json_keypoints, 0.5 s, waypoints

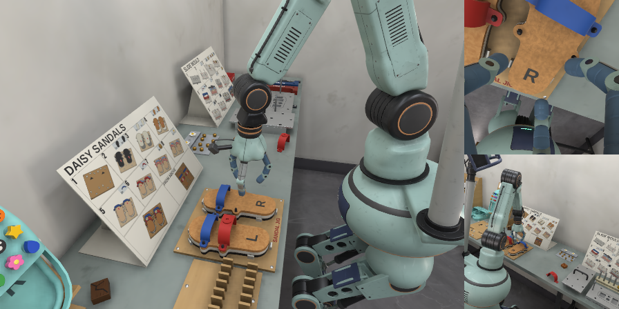R 317 119 107, 3 -2 -100, -6 -100 1, 63, tips 0 -47 146, 31 18 147, -31 18 146. Base. Camera 201 724 587, 21 -81 -54, -97 -24 -1
{"arm": {"points": [313.1, 120.6, 227.2, 319.4, 160.0, 106.7, 314.3, 77.5, 107.8], "thumb": [0.0, -46.8, 146.4], "index": [30.9, 18.0, 146.6], "middle": [-30.8, 17.6, 146.1]}, "base": [0.0, 0.0, 0.000]}

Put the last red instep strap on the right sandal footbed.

{"arm": {"points": [281.8, -74.0, 221.3, 289.1, -34.9, 100.7, 278.0, -117.0, 101.9], "thumb": [0.0, -47.3, 146.4], "index": [31.0, 18.1, 146.5], "middle": [-30.4, 17.9, 146.1]}}
